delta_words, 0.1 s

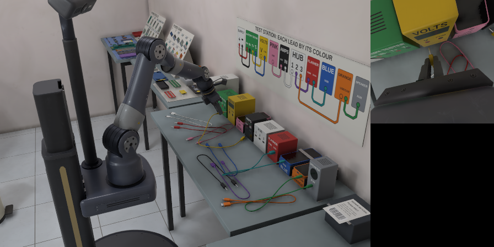R 133 773 1670, 40 90 14, 35 -1 -94, 10. Base. Camera 1638, -2 45 89, 100 4 0

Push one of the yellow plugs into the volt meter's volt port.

R right 8 down 6 away 3 tipaway 0 close 10 B500500500
